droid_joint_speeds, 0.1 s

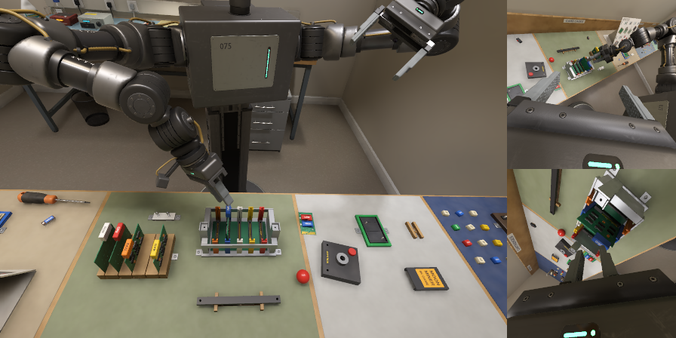R joints 112 41 -116 124 -43 -7 49, 514 -155 164, 32 43 -85, -77 -40 -49, 28. L joints 108 57 -54 117 -70 33 -50, 452 198 471, 26 -77 -58, -79 -51 33, 110. Torso joints 740. Base. Camera 873 -222 639, -66 26 -71, 29 95 7

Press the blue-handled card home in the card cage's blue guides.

[0.23, -0.66, -0.11, -0.05, -0.57, -0.08, -0.41, 0.77, 0.00, 0.00, 0.00, 0.00, 0.00, 0.00, 0.00, 0.00, 0.000, 0.000, 0.000, 0.00]
